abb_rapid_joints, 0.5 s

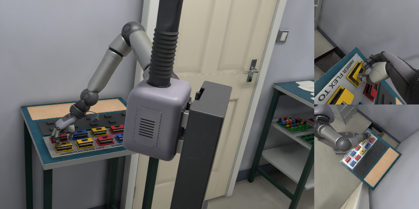R joints 128 41 10 121 -26 9 -51, 421 -145 896, 1 0 -100, 71 71 0, 22, tips 12 21 104, 20 56 105, 5 56 105, -9 34 55. Torso joints 835. Base. Camera -163 882 1626, 21 -89 -41, -95 -28 13
MoveAbsJ [128.0,41.1,9.6,121.4,-25.9,9.0,-50.9], vmax, fine, tool0;
g_MoveTo 22.0;
Set_thumb [11.7,21.3,103.9];
Set_index [19.5,55.6,104.7];
Set_middle [5.3,56.2,104.6];
Set_ring [-8.5,33.7,55.2];
Set_torso [835.2];
Set_base [0.0,0.0,0.0];

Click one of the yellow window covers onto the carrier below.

MoveAbsJ [128.2,41.5,9.4,121.5,-26.1,8.5,-50.9], vmax, fine, tool0;
g_MoveTo 21.5;
Set_thumb [12.8,21.7,104.3];
Set_index [19.8,56.8,105.0];
Set_middle [5.4,56.5,104.7];
Set_ring [-8.5,33.7,54.2];
Set_torso [833.5];
Set_base [0.0,-0.1,0.0];
